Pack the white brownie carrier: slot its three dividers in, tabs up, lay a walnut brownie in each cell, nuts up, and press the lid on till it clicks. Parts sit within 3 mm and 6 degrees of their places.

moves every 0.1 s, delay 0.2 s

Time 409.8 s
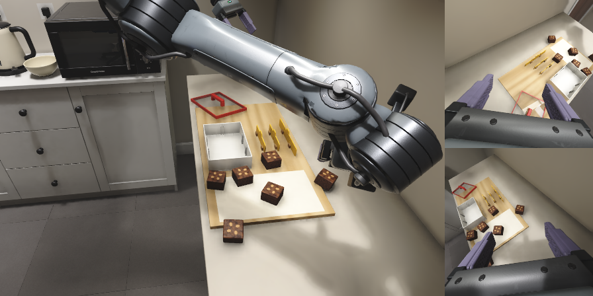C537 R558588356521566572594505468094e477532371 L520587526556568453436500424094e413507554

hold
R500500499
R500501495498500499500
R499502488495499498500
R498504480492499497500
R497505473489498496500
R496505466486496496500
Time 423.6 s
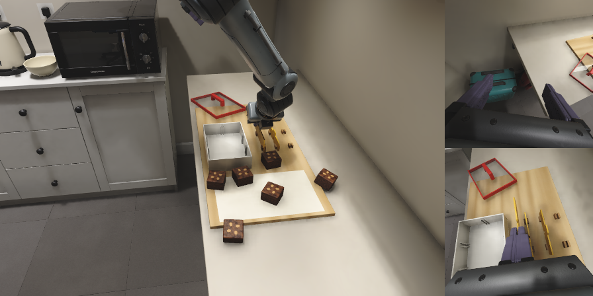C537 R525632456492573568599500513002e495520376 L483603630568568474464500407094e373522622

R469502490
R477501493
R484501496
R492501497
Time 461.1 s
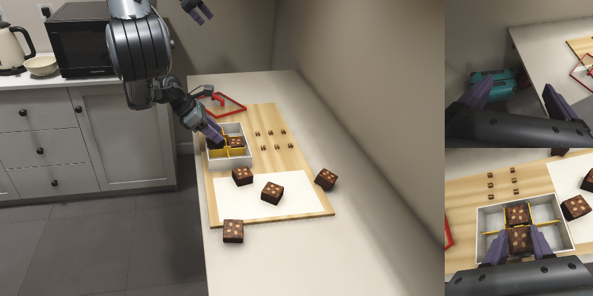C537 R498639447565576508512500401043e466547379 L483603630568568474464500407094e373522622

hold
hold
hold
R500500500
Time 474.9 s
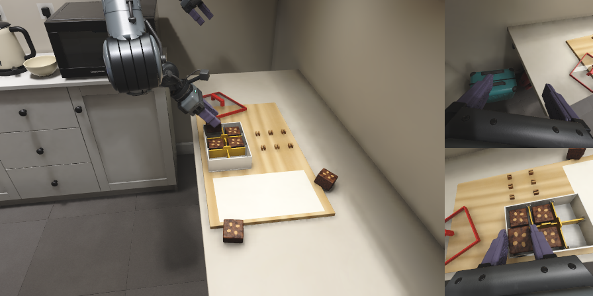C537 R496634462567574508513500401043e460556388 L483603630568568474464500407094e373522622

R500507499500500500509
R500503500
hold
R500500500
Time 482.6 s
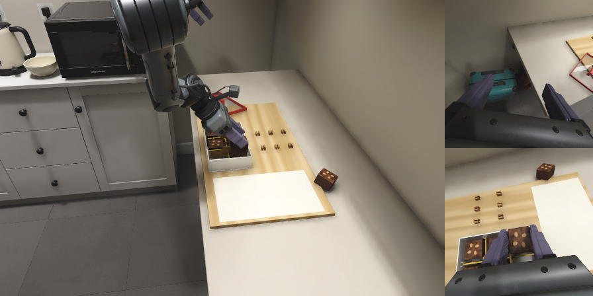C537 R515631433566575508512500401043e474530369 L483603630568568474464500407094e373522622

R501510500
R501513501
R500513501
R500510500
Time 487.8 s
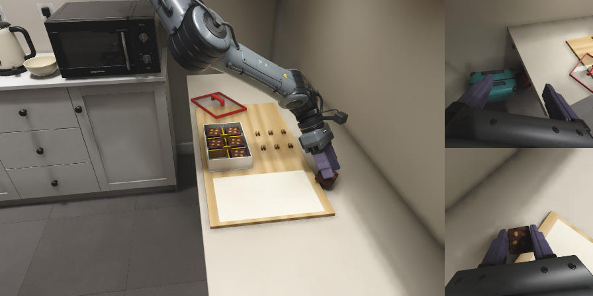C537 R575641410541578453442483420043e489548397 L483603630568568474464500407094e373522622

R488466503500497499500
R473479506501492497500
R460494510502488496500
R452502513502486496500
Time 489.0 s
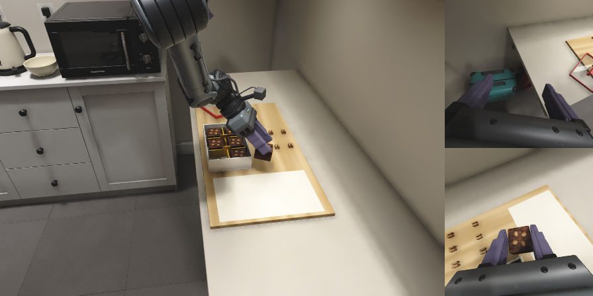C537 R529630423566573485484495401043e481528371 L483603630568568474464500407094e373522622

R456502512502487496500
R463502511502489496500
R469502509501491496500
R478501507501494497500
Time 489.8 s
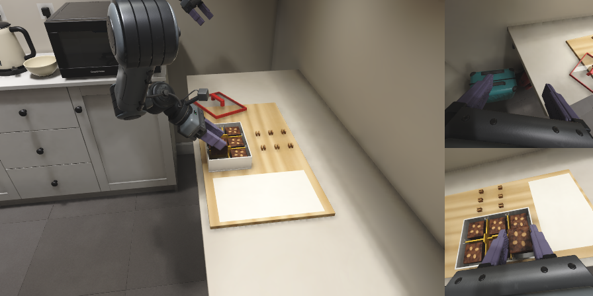C537 R500631431573567509512500401043e470538372 L483603630568568474464500407094e373522622

hold
R500505500
R500510500
R500512500
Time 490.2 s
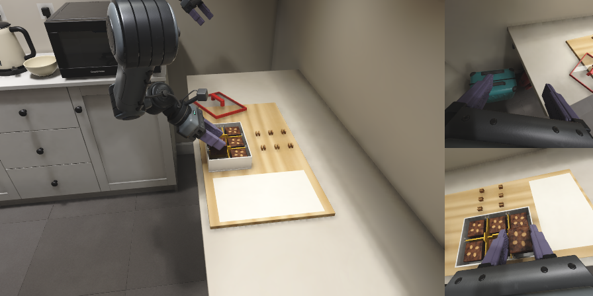C537 R500632431573567510513500401043e470538372 L483603630568568474464500407094e373523622

R501512499
R500510500
R500507500500500500509
R500504500
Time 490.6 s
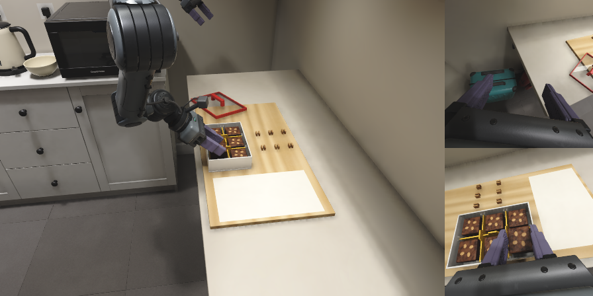C537 R500637431574567510513500401043e469540374 L483603630568568474464500407094e373523622

hold
hold
hold
hold
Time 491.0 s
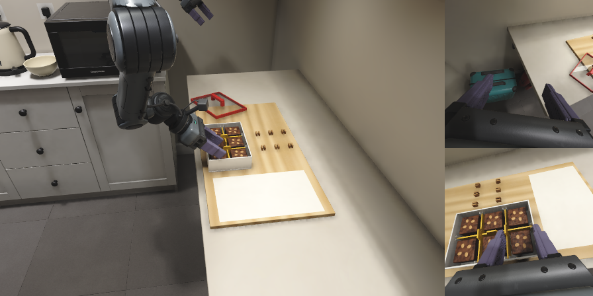C537 R500638431574567510513500401052e469541375 L483603630568568474464500407094e373523622

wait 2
R500490502500499500500
R500481505500497500486
R500484513499492500500
R500491522499487501500
R501496528499484501500
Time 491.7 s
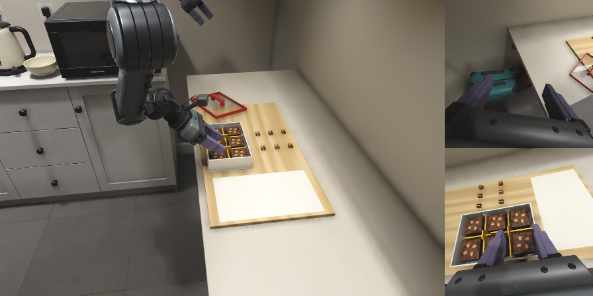C537 R500634432573567511515500401052e469539373 L483603630568568474464500407094e373522622

R501499530499482501500
R499500531499481501500
R499500531499481502500
R499501531498481502500
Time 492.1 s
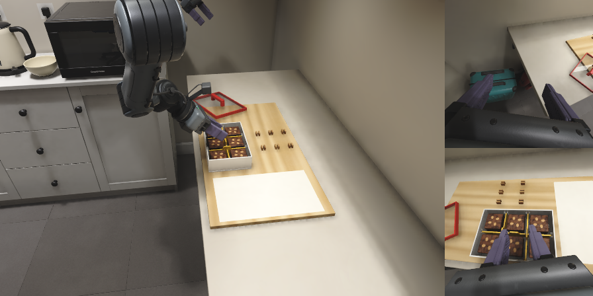C537 R500632446567569528541498409038e474536373 L483603630568568474464500407094e373523622

R500501530498481501500
R499500530499481501500
R499500530499481502500e516494505
R499500530499482502500e517495507
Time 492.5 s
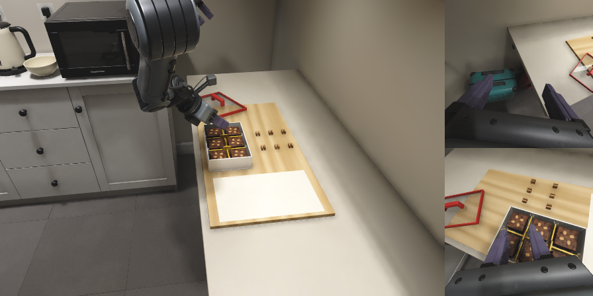C537 R500632459555571544565497424038e480533374 L483603630568568474464500407094e373523622

R499500530499482502500
R497501529498481502500
R498500529498481501500
R499500529499481501500
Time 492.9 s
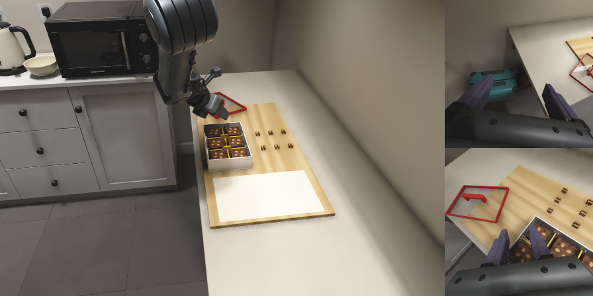C537 R499632471541573555582497443038e485532376 L483603630568568474464500407094e373523622

R499501529499481502500
R498501528498482502500
R498500529498482501500
R498500528498481501500
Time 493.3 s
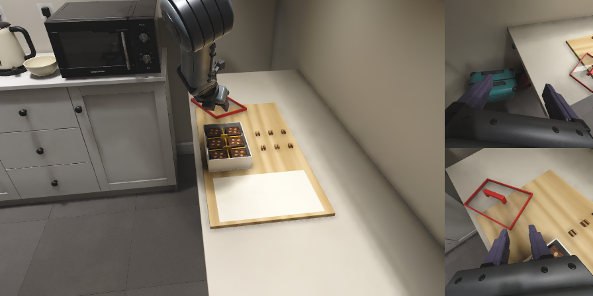C537 R499633484522575563595498470038e491532381 L483603630568568474464500407094e373523622

R498500528498481502500
R498500527498481502500
R498500527499481502500
R498500527499482501500
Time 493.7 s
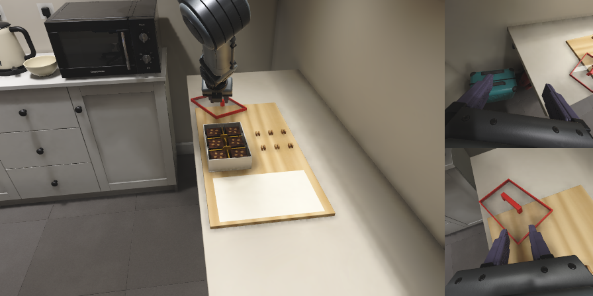C537 R498633497502577564600499498038e498534391 L483603630568568474464500407094e373523622

R498501527498482501500
R498503526498482501500
R499505525498482502500
R499508521498485502500
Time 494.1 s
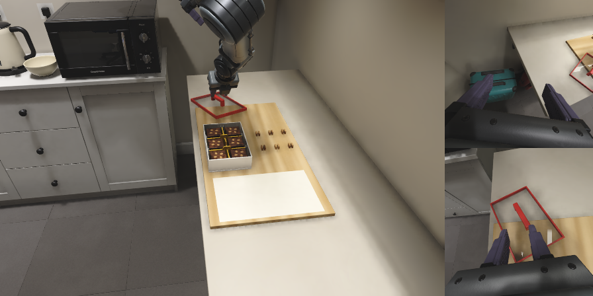C537 R497633509483578560596501526038e506536404 L483603630568568474464500407094e373523622

R499510518499488501500
R498511512499491500500
R499509508499494500500
R500505504500497500500
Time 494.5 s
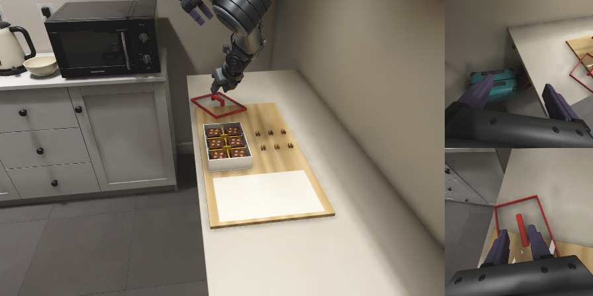C537 R497637520467578552587504550038e511539424 L483603630568568474464500407094e373523622

hold
hold
hold
R498505502
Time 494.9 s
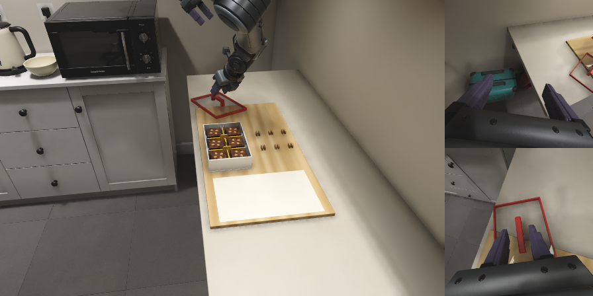C537 R497639521465579551585504553038e511539426 L483603630568568474464500407094e373523622

R497511504
R496513505
R496513505
R496511504
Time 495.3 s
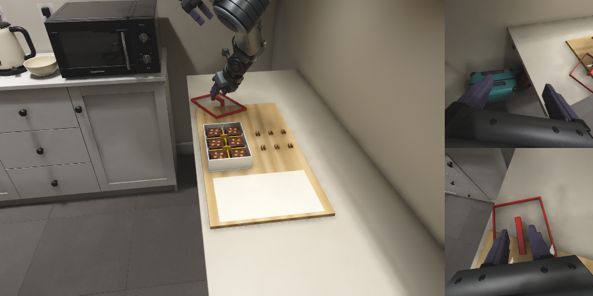C537 R496641522465579551585504553038e510540428 L483603630568568474464500407094e373523622

R497508503
R499504501
hold
hold
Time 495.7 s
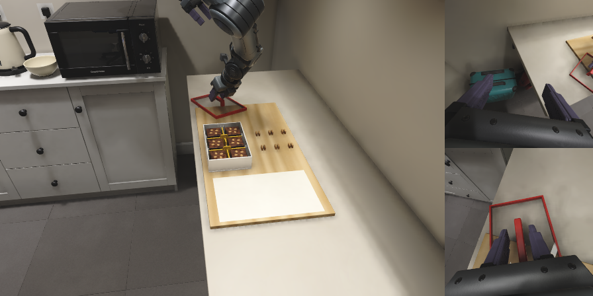C537 R494646524465579551585504553038e508543431 L483603630568568474464500407094e373523622

R501500500500500500462
hold
hold
hold
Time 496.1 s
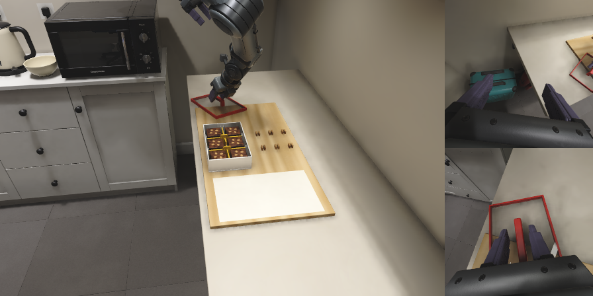C537 R494646524465579551585504553038e508543431 L483603630568568474464500407094e373523622

hold
hold
hold
hold
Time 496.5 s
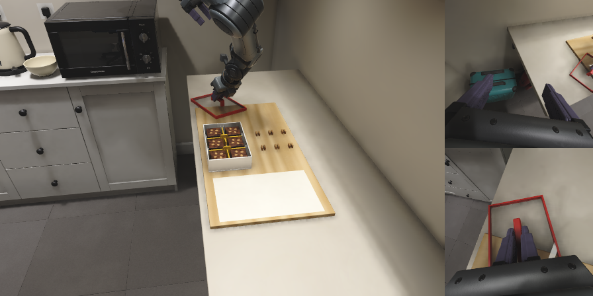C537 R494646524465579551585504553013e508543431 L483603630568568474464500407094e373523622

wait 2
R500492500
R500482500
R500473500
R500468498
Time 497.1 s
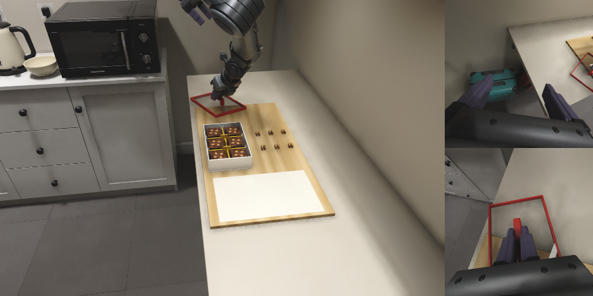C537 R494644524465579551585504553013e508542431 L483603630568568474464500407094e373523622

R502470486500502501500
R504476472501505500500
R504488458502507500500
R505498451502508500500
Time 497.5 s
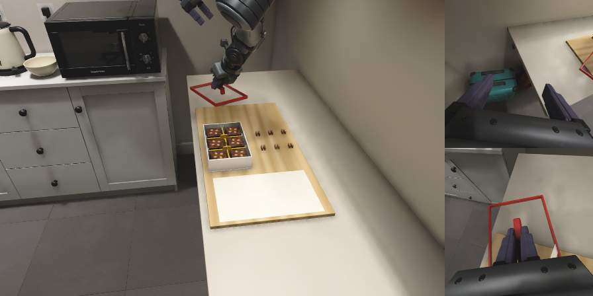C537 R495631520466579552586504551013e512537423 L483603631568568474464500407094e373523622

R506502450502508500500
R506502450502508500500
R506502450502509500500
R506502449502509500500
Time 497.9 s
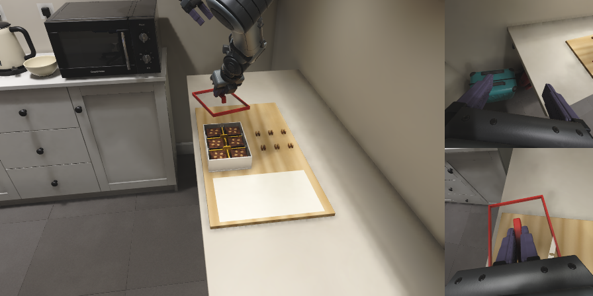C537 R497630498473577557592502540013e508531401 L483603630568568474464500407094e373523622

R506502450502508500500
R506502450502508500500
R506502451502509500500
R506501453502508500500
